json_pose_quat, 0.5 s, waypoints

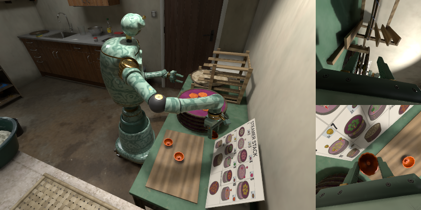R 525 -536 163, 7 -18 -98, -82 -57 4, 49. L 494 186 123, 76 -65 0, -1 -1 100, 51. Base. Camera 193 -1078 837, 4 78 -62, 100 -8 -4
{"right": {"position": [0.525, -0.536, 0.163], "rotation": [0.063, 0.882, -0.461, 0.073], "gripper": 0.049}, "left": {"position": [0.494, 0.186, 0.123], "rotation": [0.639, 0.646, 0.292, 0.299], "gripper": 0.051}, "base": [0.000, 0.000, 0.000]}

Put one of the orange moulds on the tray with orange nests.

{"right": {"position": [0.586, -0.395, 0.192], "rotation": [0.029, 0.930, -0.357, 0.075], "gripper": 0.039}, "left": {"position": [0.559, 0.291, 0.122], "rotation": [0.598, 0.600, 0.371, 0.380]}}
